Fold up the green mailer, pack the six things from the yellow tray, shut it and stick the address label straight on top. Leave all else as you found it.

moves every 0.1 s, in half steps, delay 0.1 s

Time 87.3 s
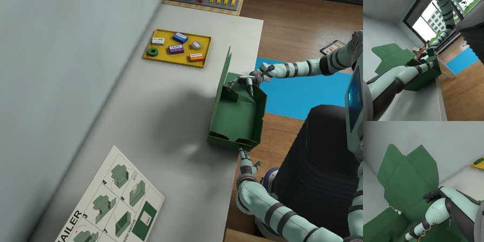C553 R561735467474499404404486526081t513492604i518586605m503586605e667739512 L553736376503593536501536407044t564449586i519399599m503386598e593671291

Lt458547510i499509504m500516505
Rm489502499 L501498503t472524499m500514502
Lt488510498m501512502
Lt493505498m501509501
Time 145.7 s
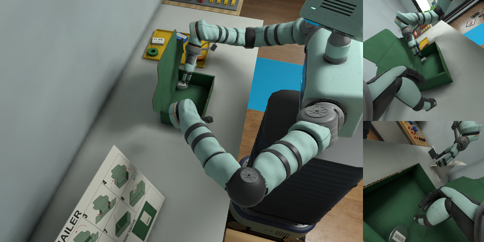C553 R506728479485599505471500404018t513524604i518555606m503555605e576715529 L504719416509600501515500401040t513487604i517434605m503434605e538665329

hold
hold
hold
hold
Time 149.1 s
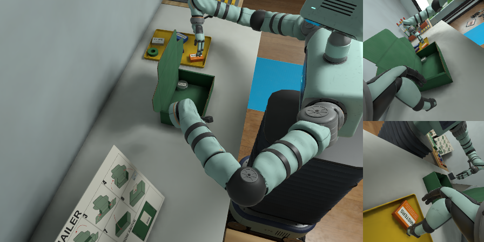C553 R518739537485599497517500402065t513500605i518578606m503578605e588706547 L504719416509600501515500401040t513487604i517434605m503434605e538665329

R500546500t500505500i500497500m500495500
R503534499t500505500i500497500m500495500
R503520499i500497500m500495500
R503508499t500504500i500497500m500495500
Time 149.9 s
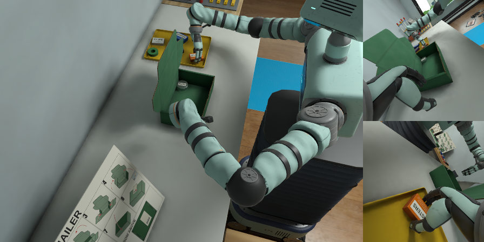C553 R517750538485599497517500401045t513511605i517571606m503566606e587711543 L504719416509600501515500401040t513487604i517434605m503434605e538665329

Rt500499500i500496500m500500499
Ri500496500
R503496499i500495500
R503488499i500495500
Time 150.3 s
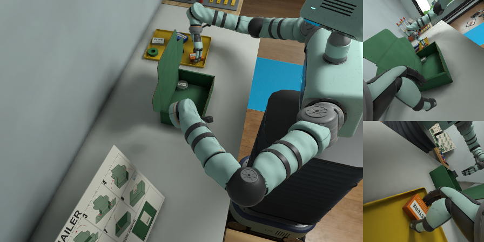C553 R517750538485599497517500401043t513510605i517567606m503566605e587711543 L504719416509600501515500401040t513487604i517434605m503434605e538665329

R503476499i500494500
R503458499t500504500i500498500
R503446499t500512499i500494499m500497500
R503442499t501520497i500490497m500495499
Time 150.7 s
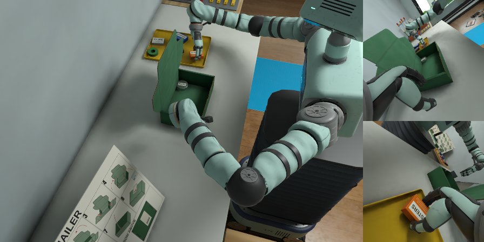C553 R517746538485599497516500401043t513509605i517563606m503566605e587710545 L504719416509600501515500401040t513487604i517434605m503434605e538665329

R502442501t501521496i500488497m500494499
R503454499t502521496i500486497m500493499
R503470499
Rt502519496
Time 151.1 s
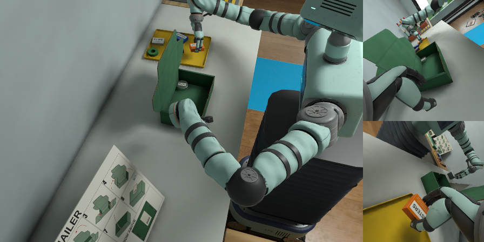C553 R518734538485599497517500401038t513513604i518563605m503564605e587704548 L504719416509600501515500401040t513487604i517434605m503434605e538665329

R503492499i499486497
R503496499
hold
R503496495
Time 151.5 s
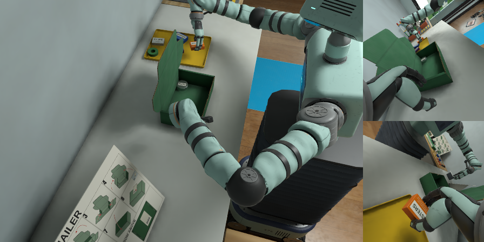C553 R518733538485599497517500401038t513513604i518563605m503564605e587703548 L504719416509600501515500401040t513487604i517434605m503434605e538665329

R507490476500506500500
R514482454500514500500
R518474431500520500500
R518470413500524500500e519528495
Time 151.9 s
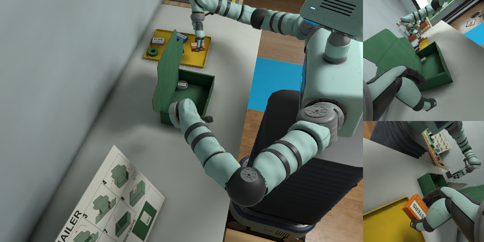C553 R519731533485599498512500401038t513513604i517563605m503564605e590705549 L504719416509600501515500401040t513487604i517434605m503434605e538665329

R502476403497524501500
R484482399497524501500
R470488402498520499500
R462492404498518499500
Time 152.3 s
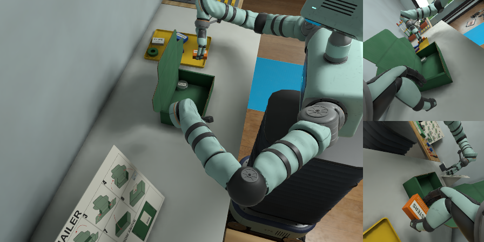C553 R519726513484599501493500400038t513513604i517563605m503564605e590710547 L504719416509600501515500401040t513487604i517434605m503434605e538665329

R457496406499516502500e448514447
R453496408499514502500e446512439
R451496407499514502500e445504436
R452500410499516502500e450502437
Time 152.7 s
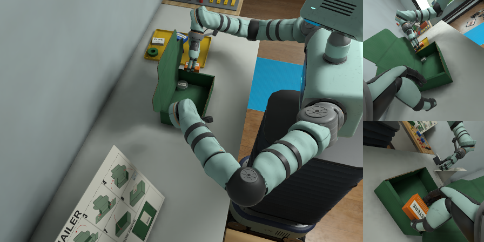C553 R509726492485599503481500402038t513513604i517563605m503564605e580711536 L504719416509600501515500401040t513487604i517434605m503434605e538665329

R461516425501512503500e465510442
R470534445501510503500
R485554470
R498568492
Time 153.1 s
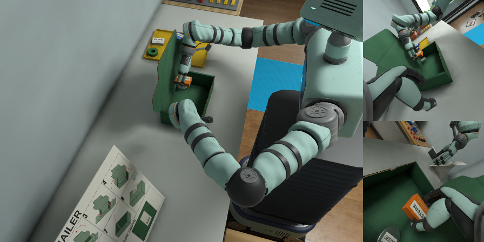C553 R500730476486599505472500404038t513513604i517563605m503564605e572713524 L504719416509600501515500401040t513487604i517434605m503434605e538665329

R503566499
R503560502
R502548501
R502534501
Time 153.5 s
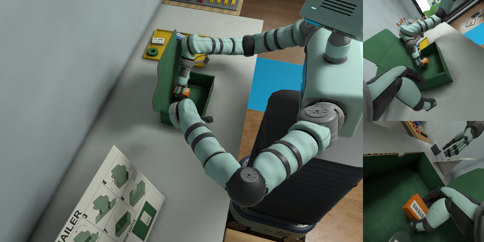C553 R499745475485599504471500404038t513513604i517563605m503564605e575720521 L504719416509600501515500401040t513487604i517434605m503434605e538665329

R503516499
Rt500520496m501493498
hold
hold
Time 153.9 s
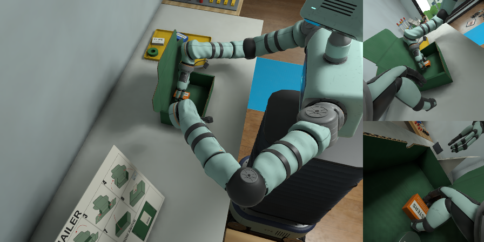C553 R499750474485599505471500404038t513513604i517563605m503564605e577722520 L504719416509600501515500401040t513487604i517434605m503434605e538665329

Rt500510499i500493499m500497499
Rt501500500i499500500m499500500
Rt501499500i500501500m499501500
Rt501499500i500502500m500502500
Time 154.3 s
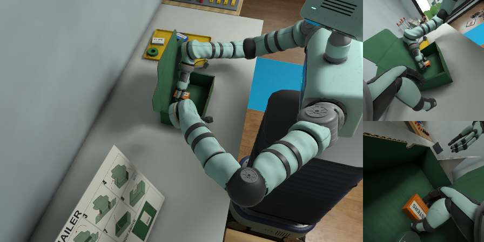C553 R499750474485599505471500404040t513512604i517564605m503564605e577722520 L504719416509600501515500401040t513487604i517434605m503434605e538665329

Rt500499500i500502500m500502500
Rt500498500i500503500m500503500
Rt500495500i500507500m500506500
Rt499496500i500506500
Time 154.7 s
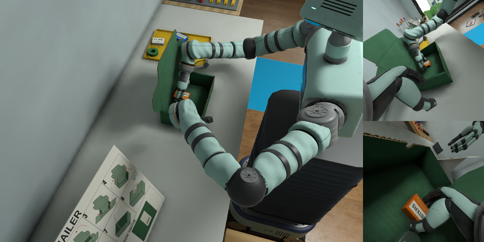C553 R499750474485599505471500404044t514510604i517566605m503567605e577722520 L504719416509600501515500401040t513487604i517434605m503434605e538665329

Rt499498500
hold
R503488502
R503474502
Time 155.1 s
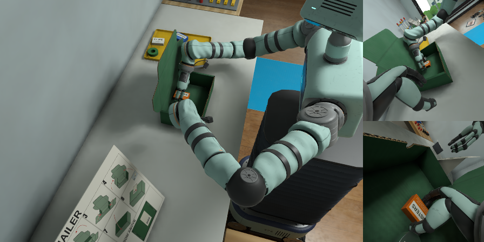C553 R499750474485599505471500404053t513506605i517572605m503572605e577722520 L504719416509600501515500401040t513487604i517434605m503434605e538665329

R502458501
R502442501
R503430502
R503424499e478468505
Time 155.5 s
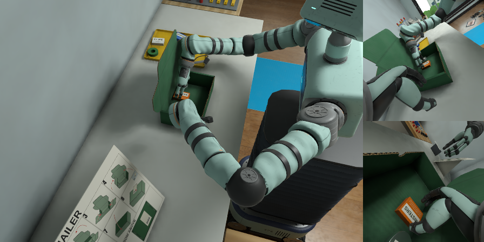C553 R499740475485599505471500404053t513506604i517572605m503572605e574717523 L504719416509600501515500401040t513487604i517434605m503434605e538665329

R502432501
R502446501
R502464501
hold
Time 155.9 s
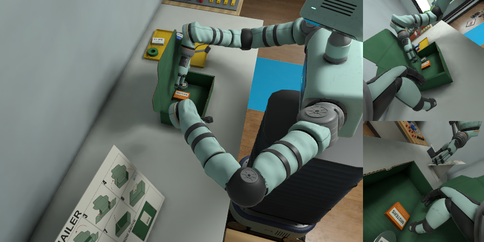C553 R499728475485599505471500404053t513506604i517572605m503572605e571712524 L504719416509600501515500401040t513487604i517434605m503434605e538665329

hold
hold
hold
R504496500
R504494500 L502494501
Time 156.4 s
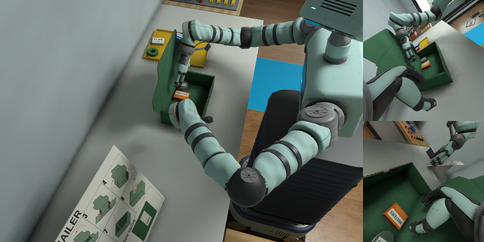C553 R500726475485599505471500404053t513506604i517572605m503572605e570711524 L504719416509600501515500401040t513487604i517434605m503434605e538665329

Re493506500 Le496508502
R502496501e488512504 Le496512500
Re484514507 L504496500e496516500
R502492501e482514510 Le496518500
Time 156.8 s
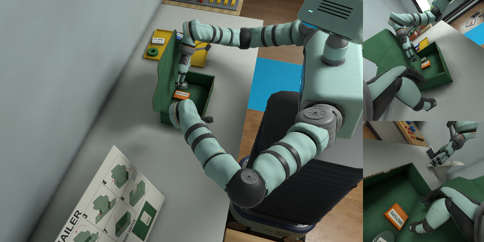C553 R500726475485599505471500404053t513506604i517572605m503572605e570712525 L504719416508600501515500401040t513487604i517434605m503434605e538666329

Re479518511 L502494501e494522499
Re476520513 Le494526499
R502494501e473520514 Le494528499
Re473522514 Le491532499
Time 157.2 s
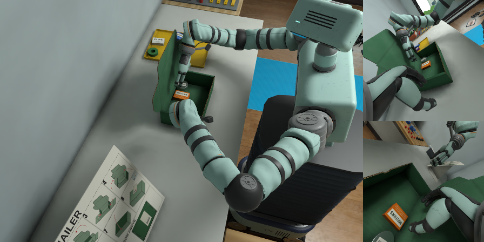C553 R500726475485599505471500404053t513506604i517572605m503572605e566716528 L504719416508600501516500401040t513487604i517434605m503434605e537671328

Re473520514 Le491532499
Re473520514 Le490534501
Re471520513 Le490536501
Re474520512 L504496500e489536503
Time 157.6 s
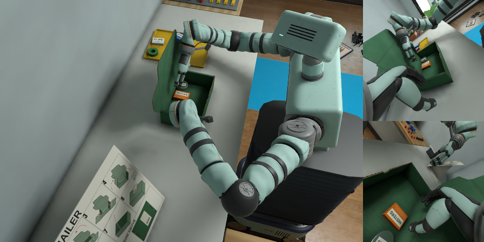C553 R499726475485599505471500404053t513506604i517572605m503572605e558722532 L504719416508600501515500401040t513487604i517434605m503434605e536679327

R503498499e475518511 Le489534503
Re479514508 L502498501e488530504
R503498502e482514506 Le488526504
R503498502e486510503 Le490520505
